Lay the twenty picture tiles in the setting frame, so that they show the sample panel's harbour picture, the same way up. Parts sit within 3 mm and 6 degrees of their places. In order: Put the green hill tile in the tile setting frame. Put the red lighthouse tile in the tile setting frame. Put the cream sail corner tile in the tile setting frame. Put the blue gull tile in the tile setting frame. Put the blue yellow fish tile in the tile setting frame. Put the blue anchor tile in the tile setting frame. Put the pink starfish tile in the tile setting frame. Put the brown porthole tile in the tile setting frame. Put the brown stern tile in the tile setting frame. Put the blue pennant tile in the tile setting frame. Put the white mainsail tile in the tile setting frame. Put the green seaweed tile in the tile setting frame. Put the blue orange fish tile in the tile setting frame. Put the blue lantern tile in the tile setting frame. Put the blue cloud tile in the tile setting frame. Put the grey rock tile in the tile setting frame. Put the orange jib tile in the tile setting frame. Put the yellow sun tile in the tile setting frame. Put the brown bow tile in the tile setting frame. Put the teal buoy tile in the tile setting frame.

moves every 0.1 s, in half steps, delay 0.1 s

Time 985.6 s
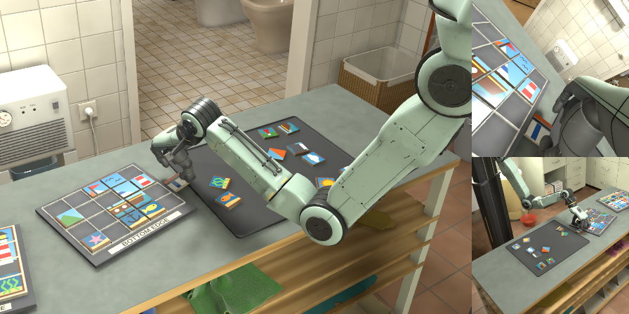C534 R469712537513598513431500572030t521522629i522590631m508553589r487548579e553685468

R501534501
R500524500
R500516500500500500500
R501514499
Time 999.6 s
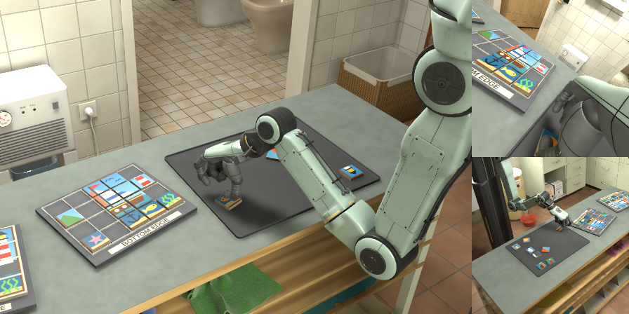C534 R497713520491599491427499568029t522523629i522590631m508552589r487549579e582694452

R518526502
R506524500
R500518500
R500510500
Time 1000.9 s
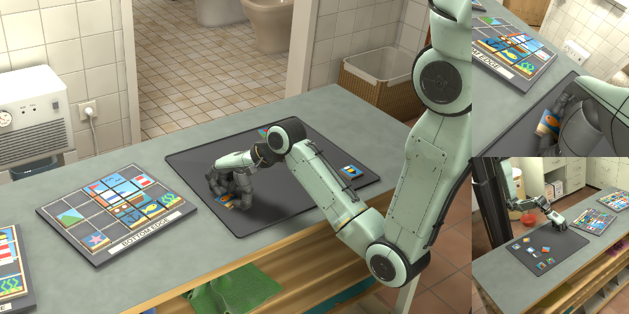C534 R502720520492599491426500567025t522525630i522586631m508552589r487549579e586694448

R500486500t501508498i501493497m500500496r500500496
R499474499t501509497i501492497
R486466494i501491497m500500496r500500496
R472464485m500500496r500500497
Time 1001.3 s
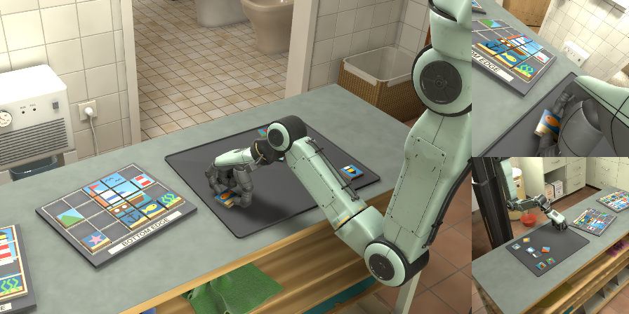C534 R502717520492599491426500567025t522525629i522586631m508553586r487549576e585694449

R453470475500502500500m500500496r500500497
R435478468m500500496r500501497
R420486460
R410492455500502500500m500500496r500501497
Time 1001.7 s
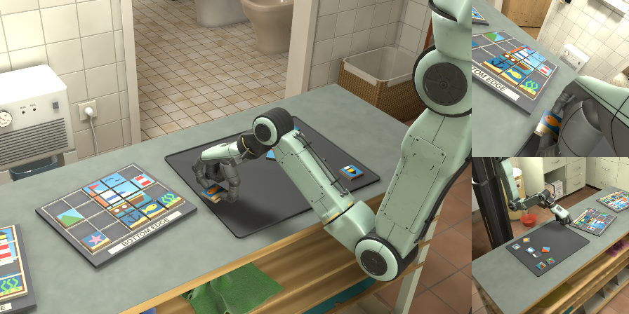C534 R492711515492599492427500568025t522525629i522586631m508553581r487549572e580693452

R407496452
R409498451499502501500m500501497r500501497
R409500451
R407500452
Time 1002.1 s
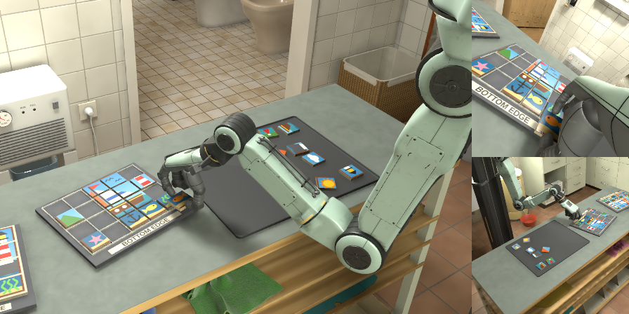C534 R472710505492599492428500569025t522526629i522586631m508553577r487550569e569692455

R407502452501502501500m500501499r499501499
R408504454
R417508457499502501500
R429512465499502501500
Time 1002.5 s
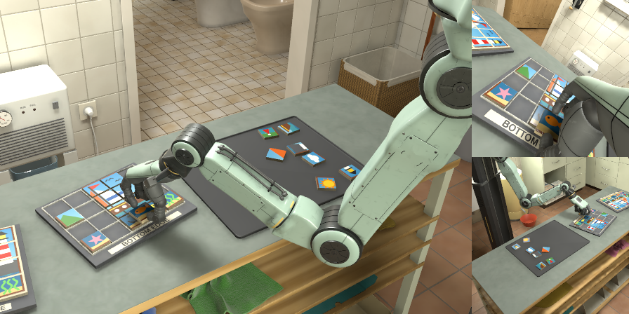C534 R451711494492599492429500570026t522526629i522586631m508554576r486551567e555688456

R449512474
R468512483
R485508492
R496502498
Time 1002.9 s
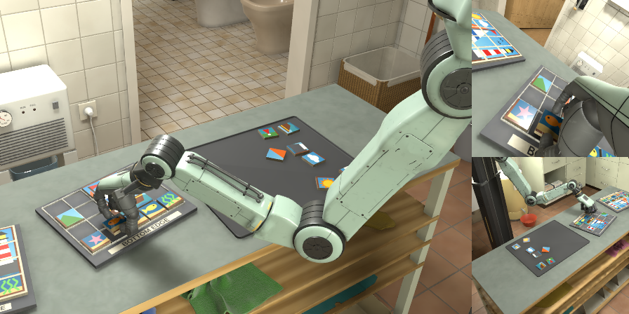C534 R439713488492599491429501571026t522526629i522586631m508554576r486552567e547685455

hold
R501500501500502500500
hold
hold
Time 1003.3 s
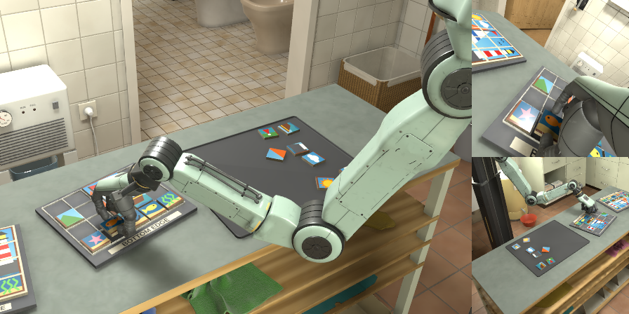C534 R438714488492599492430500571026t522526629i522586631m508554576r486552567e547684455

R500510500500498500500
R501520499500496500500
R503520500500496500500
R501514501
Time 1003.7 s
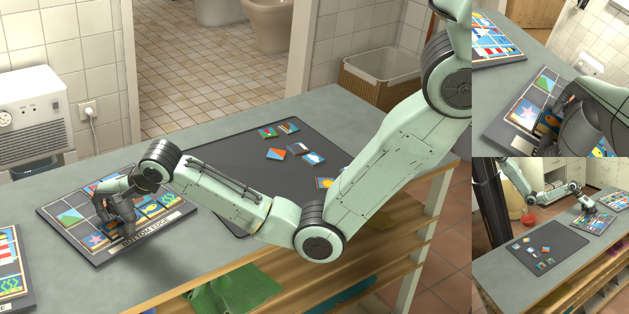C534 R438716488492599491429500570026t522526629i522586631m508554576r486552567e547685455

hold
hold
hold
hold
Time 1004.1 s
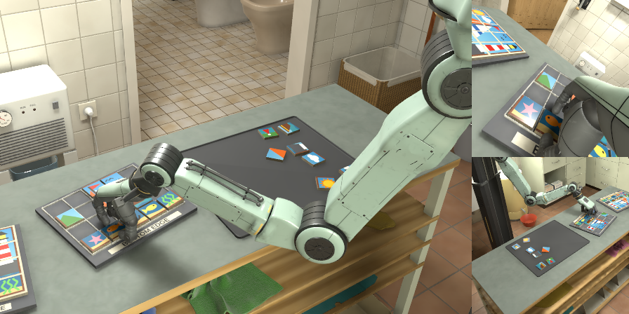C534 R438718488492599491428500570026t522526629i522586631m508554576r486552567e548685455

Rt500505499i501495499
R499498499t501500500i500499500
Rt500499500i500501500
R500496500
R501490501t500498500i500502500
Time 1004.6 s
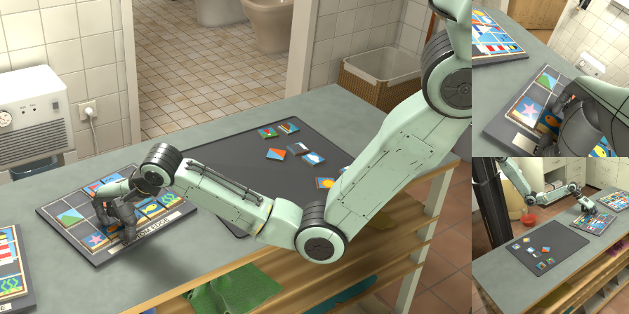C534 R438718488492599491428500570026t523525629i522587631m508554576r486552567e548685455

R501482501t499497500i499503500m500499505r500498504
R503476503500492500500t499498500m500498509r500499506
R507474507501482499500i500502500m500498509r500500508
R512476513501474499500m500499508r501499507
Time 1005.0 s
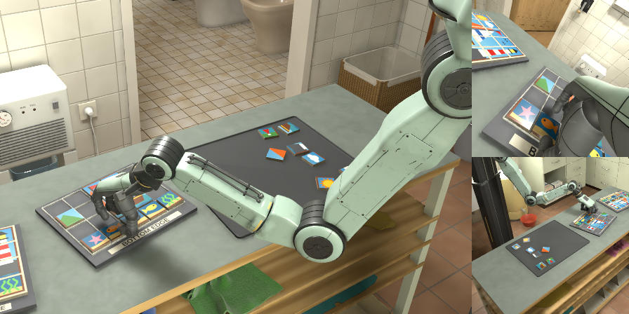C534 R439713488492599491425500566029t522522629i522589631m508553582r486550572e547685455

R518484519500468500500m500500505r501499506
R522490524500464500500m500500504r501498504
R525494524501464499500
R525496524501464499500
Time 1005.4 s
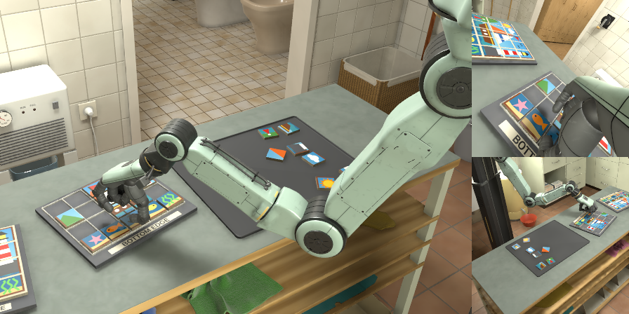C534 R443710493495599491411500546029t522522629i522590631m508552589r487549579e549685459

R523500525500464500500
R524500526500464500500
R526500525501464499500
R526500525501464499500
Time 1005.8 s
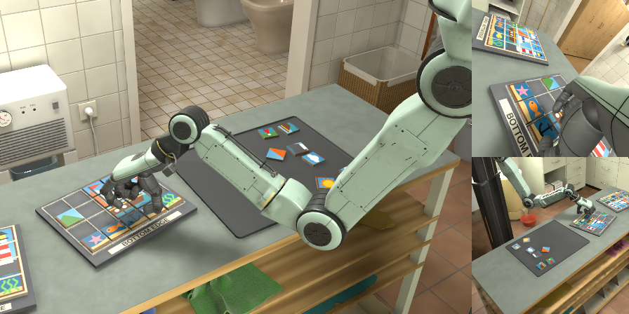C534 R449710498498600491402500519029t522522629i522590631m508552589r487548579e551685464

R526500525500464500500
R523500525500464500500
R523500525501464499500
R526500525501466499500
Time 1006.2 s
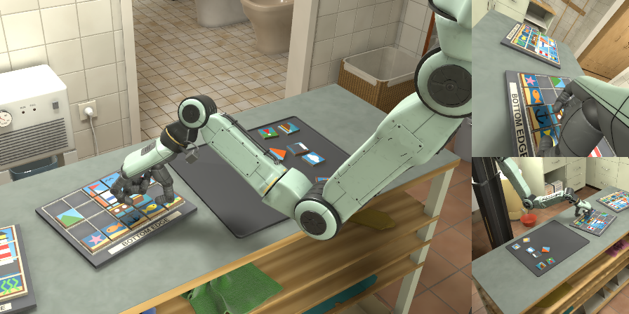C534 R454710503500600492400500491029t522522629i522590631m508552589r487548579e551683470

R526500525500466500500
R525500524500464500500
R525500524501464499500
R524502526503464500500
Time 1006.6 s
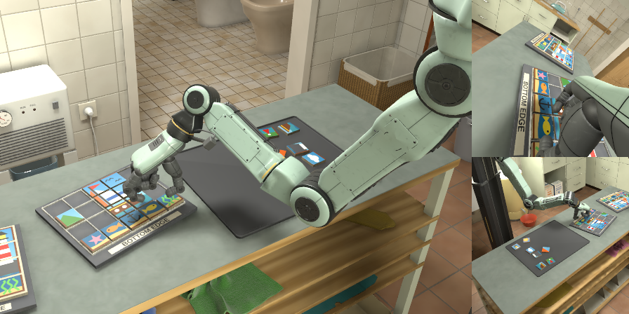C534 R460710509502600493407500464029t522522629i522590631m508552589r487548579e549681476

R525504524500464500500
R523506522500464500500
R519508518501466499500
R514510515501472499500
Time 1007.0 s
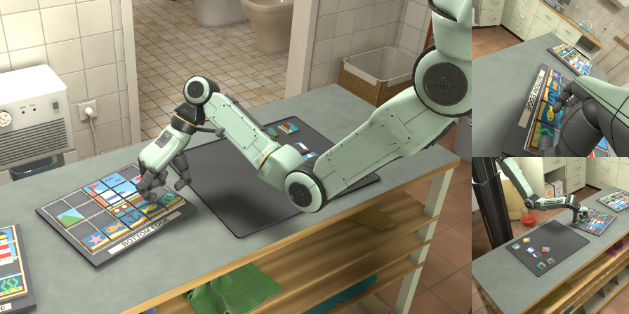C534 R465711514503600495420500440029t522522629i522590631m508552589r487548579e546677483

R509510510500480500500
R504506504500490500500
hold
hold
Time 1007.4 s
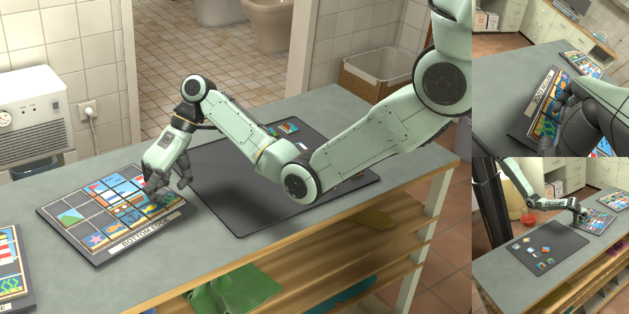C534 R467713516504600496429500430029t522522629i522590631m508552589r487548579e544674486

R500498500500500500500
R500500500
R500512500
R500522500
R501522499
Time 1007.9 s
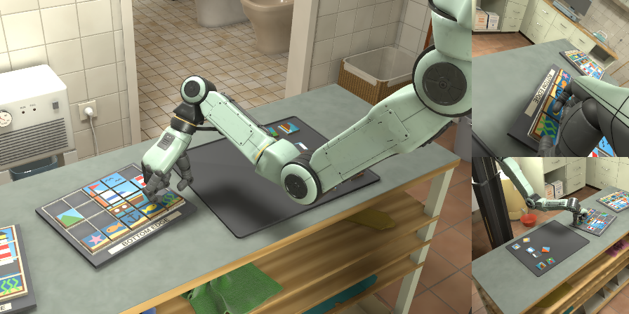C534 R467714516504600496429500430029t522522629i522590631m508552589r487548579e544674486

R500516500
R500508500
hold
hold
Rt500503500i500497500
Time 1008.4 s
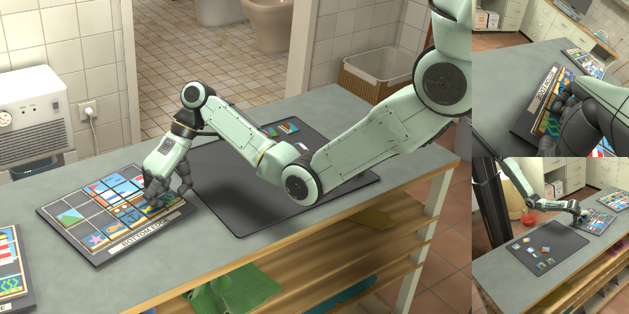C534 R467717516504600496429500430029t522522629i522590631m508552589r487548579e545675486

Rt500501500i500498500
Rt500504500i500496499m500500498r500500498
Rt501507498i501494498m500499496r500500496
Rt500499500i500499500m500500501r500500501
Rt501500500i500500501
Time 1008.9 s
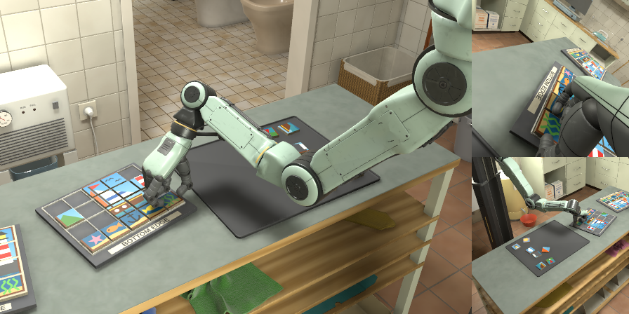C534 R467717516504600496429500430023t522526629i522586630m508552588r487548577e545675486

Rt500498501
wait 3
Rt499497500i499503500
R500498500t499496500i499504500
hold
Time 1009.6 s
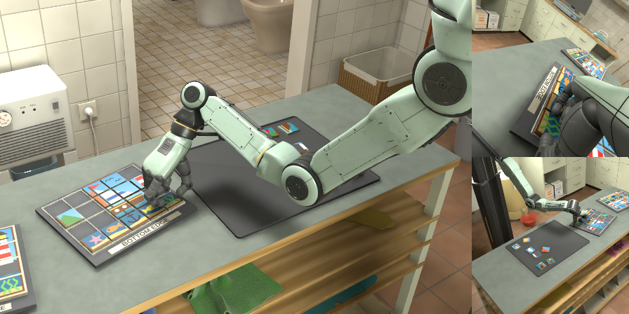C534 R467717516504600496429500430024t522526629i522586631m508552590r487548580e545675486

R500496500
R500490500
R500482500
R507478502501508501500
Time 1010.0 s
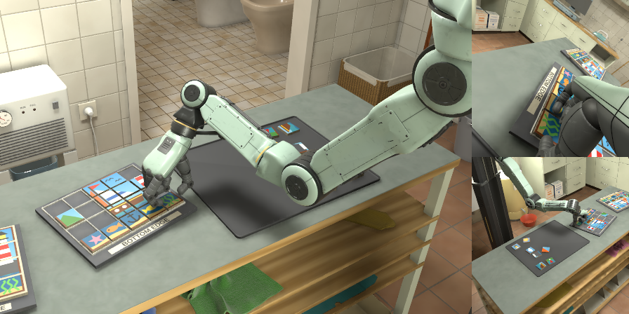C534 R467716516504600496429500430029t522522629i522590631m508552590r487548580e545675486

R515478505501518501500
R525482507500528500500
R535484511501534501500
R542490513501536501500
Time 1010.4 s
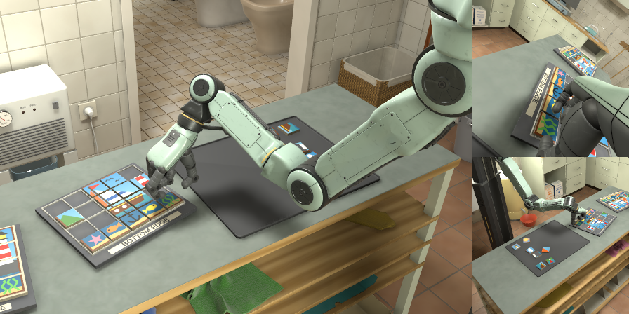C534 R470711517503600496420500440029t522522629i522590631m508552590r487548580e549678484

R546496515501538501500
R549498515503538500500
R549500515501536499500
R546500515501536499500
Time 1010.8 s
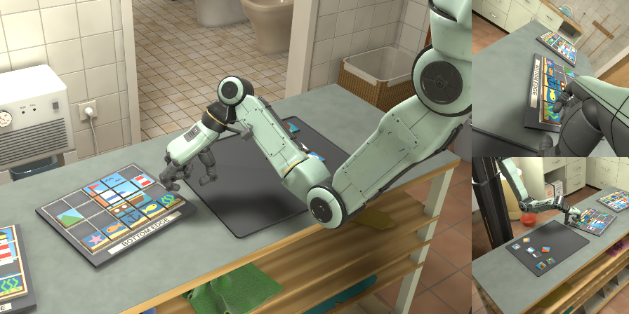C534 R480710520500600498406500465029t522522629i522590631m508552590r487548580e560684477

R547502516503536500500
R549500515503536500500
R549500515503536500500
R546500515501536499500
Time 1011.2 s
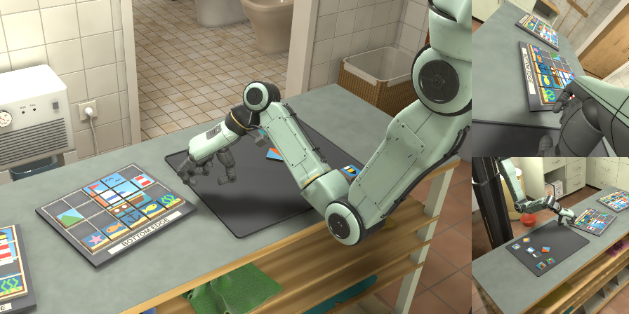C534 R491710524500600499400499493029t522522629i522590631m508552590r487548580e569689470

R546502515501536499500
R546502515503536497500
R549500515503536497500
R549500515503538500500
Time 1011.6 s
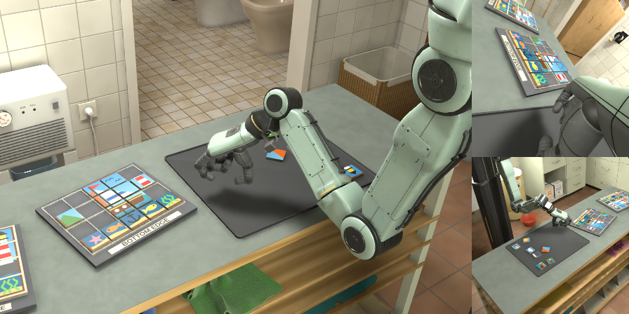C534 R501710527500600500402500521029t522522629i522590631m508552590r487548580e576692463

R546500515504538499500
R546500515503536497500
R546500515503536497500
R546500515501536499500
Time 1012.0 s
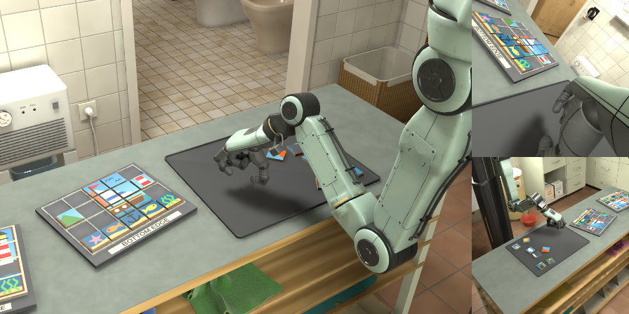C534 R512710530500600502412499548029t522522629i522590631m508552590r487548580e582693455

R547500516501536499500
R549502515502536496500
R547500516502538496500
R546500515503538497500
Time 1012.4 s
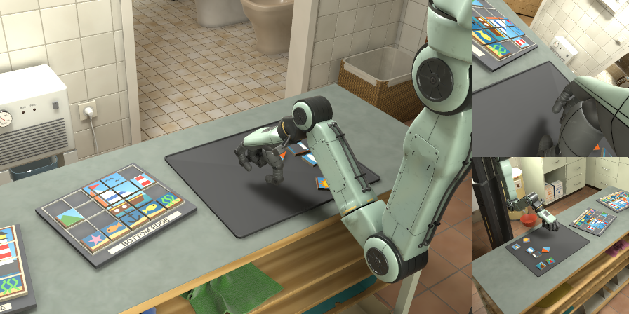C534 R523710534502600502429500571029t522522629i522590631m508552590r487548580e585694450

R546500515503536497500
R546500515502536496500
R546500515500536497500
R547500516500536497500
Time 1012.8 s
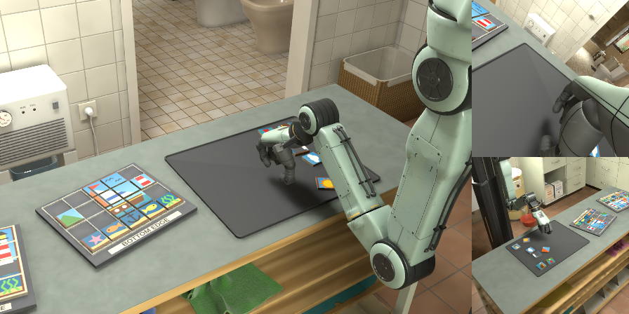C534 R534710537504600503453500588029t522522629i522590631m508552590r487548580e588694447

R547500516502536496500
R546500515502538496500
R546500515502538496500
R546500517500536497500
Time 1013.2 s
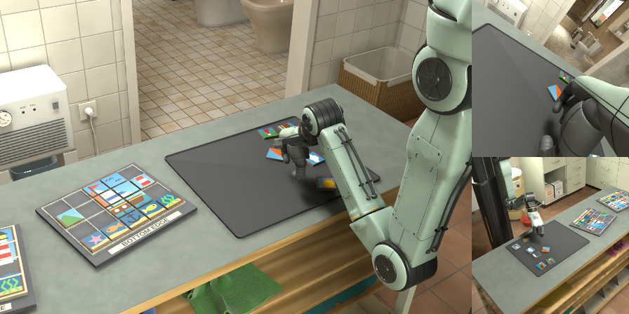C534 R544710540506600501480500598029t522522629i522590631m508552590r487548580e588694446

R546502517500536497500
R547500516500536497500
R547500516499536496500
R547500516499536496500
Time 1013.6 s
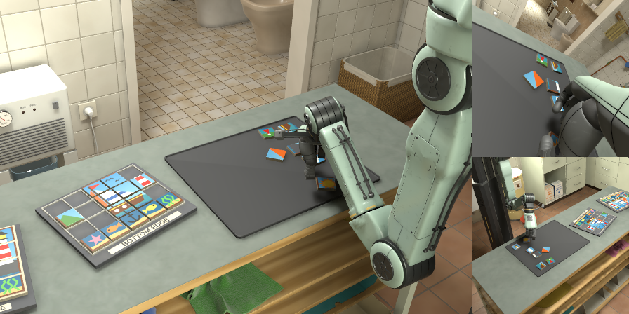C534 R555710544508600499508500600029t522522629i522590631m508552590r487548580e587694447

R546500515500538497500
R547500516500538497500
R547500516499536496500
R546500517499536496500
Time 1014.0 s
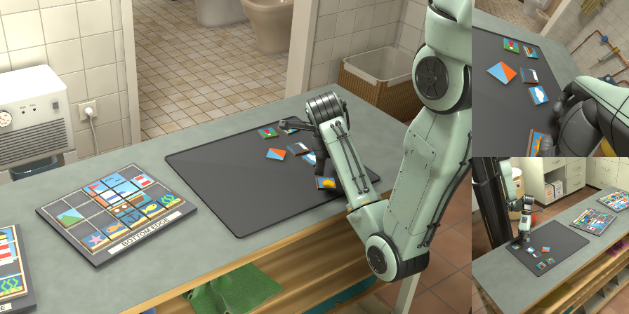C534 R566710547509600496536500593029t522522629i522590631m508552590r487548580e586694451

R546500517499536496500
R547504516499536496500
R547508516499538499500
R542516513499538499500
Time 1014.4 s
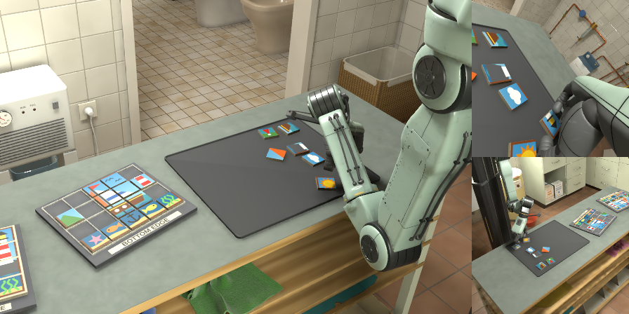C534 R577710551509599493561500579029t522522629i522590631m508552590r487548580e584693458

R536520513499534496500
R528524510499528496500
R517524506499522499500
R507524502500512500500
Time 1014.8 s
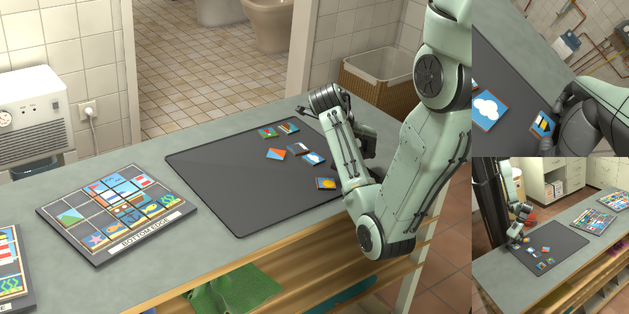C534 R585714554508599489579500561029t522522629i522590631m508552590r487548580e583692463

R503520500
R500516500
R500512500
hold
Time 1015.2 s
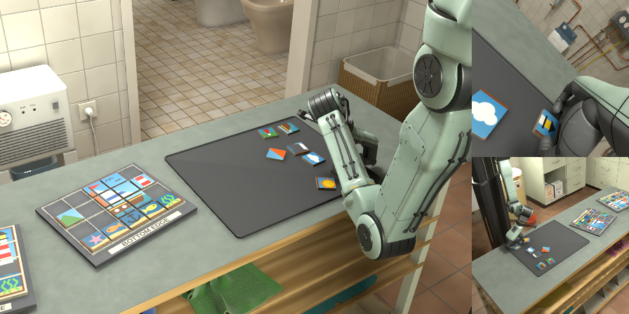C534 R586719554508599489583500556029t522522629i522590631m508552590r487548580e583692463

hold
hold
R499500501t501503500i501497500
R497502503t501505500i501495500
hold
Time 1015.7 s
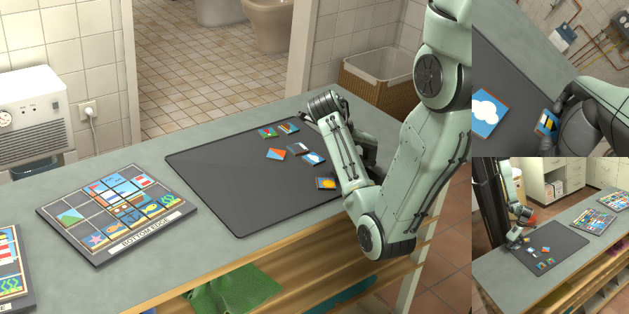C534 R586720554508599489583500556029t522523629i522589631m508552590r487548580e583692463

Ri500495500
Rt500501499i500498499m500500499
R499498499t500505498i500495498m500500497r500500497
R499488499t500508497i501492497m500499496r500500496
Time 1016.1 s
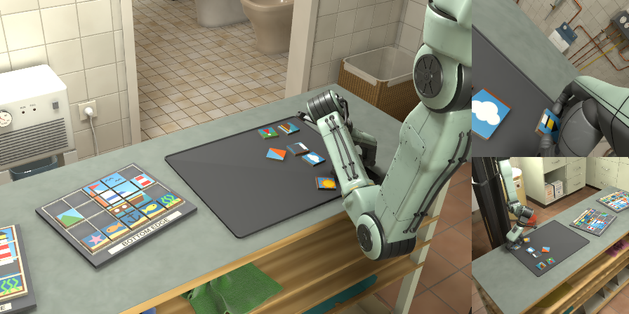C534 R585720554508599489583500556025t522525629i522586631m508552590r487548580e583692463

R497474500500498500500t500509497m500500496
R492466500500492500500i502491497m500500496r500500496
R483466499499482499500m500500496
R469470499499472499500m500500496r500500497
